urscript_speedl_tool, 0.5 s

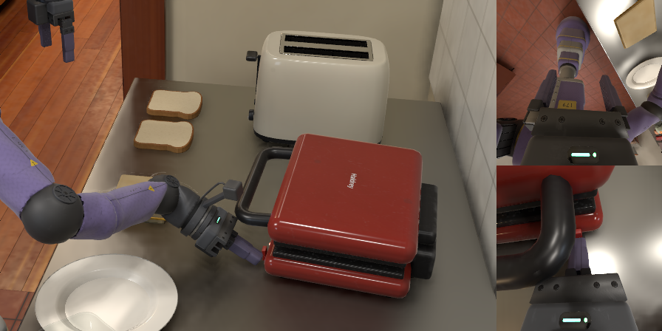R 49 801 994, 85 49 -21, -25 0 -97, 0. L -303 566 1254, 0 100 0, 65 0 -76, 68. Camera 819, 3 53 85, 100 -5 0

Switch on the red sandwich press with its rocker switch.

speedl(in_tool([-0.007, 0.001, -0.055, 0.00, 0.00, 0.00]), a=5) # right
rq_move(180) # right
speedl(in_tool([0.002, 0.003, 0.001, 0.00, 0.00, 0.00]), a=5) # left
rq_move(0) # left
